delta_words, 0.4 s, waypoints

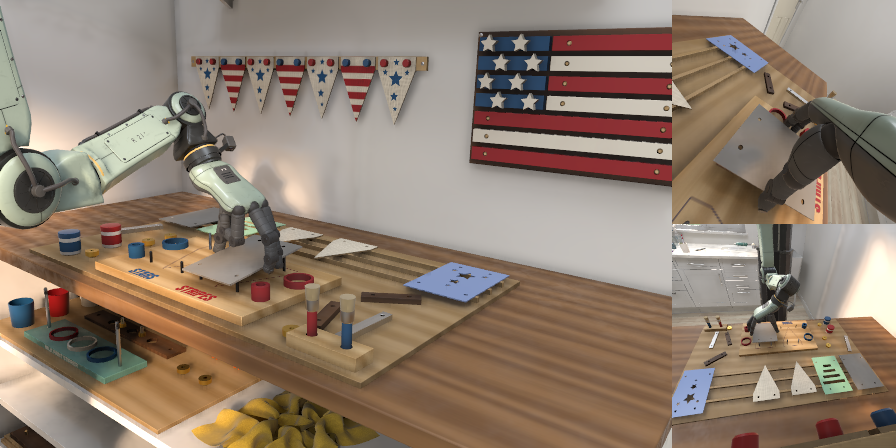R -152 311 1010, 4 100 4, 78 0 -63, 115, tips 19 -13 148, 30 124 149, 8 124 150, -14 49 72. Base. Camera 380, 0 24 97, 100 -2 0

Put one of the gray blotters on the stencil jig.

R right 1 down 1 away 1 tipnear 2 tipleft 1 close 13t500507502i499495502m500498500r500500500 B500500500
